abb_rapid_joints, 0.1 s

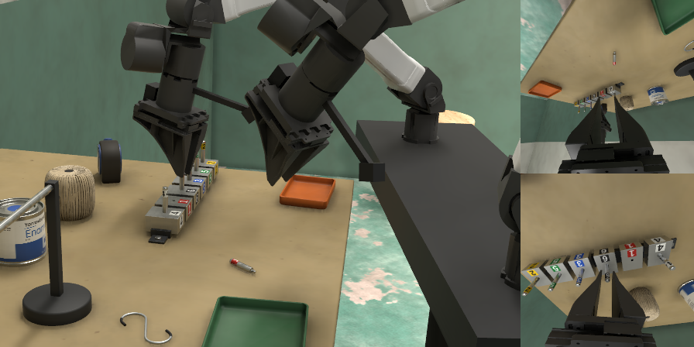R joints 29 54 50 67 98 56, 494 -50 68, 21 -5 -98, 47 88 6, 18. L joints 16 -12 129 28 72 -24, 355 178 139, 44 -44 -78, 71 70 0, 24. Camera 419 1121 461, -4 -95 -32, -100 2 4
T_ROB_R: MoveAbsJ [28.5,54.0,49.6,67.3,98.0,56.1], vmax, fine, tool0;
T_ROB_R: g_MoveTo 17.9;
T_ROB_L: MoveAbsJ [16.2,-11.6,128.7,28.0,72.4,-23.6], vmax, fine, tool0;
T_ROB_L: g_MoveTo 23.7;

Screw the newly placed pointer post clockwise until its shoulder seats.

T_ROB_R: MoveAbsJ [28.7,54.0,49.4,64.5,94.9,31.5], vmax, fine, tool0;
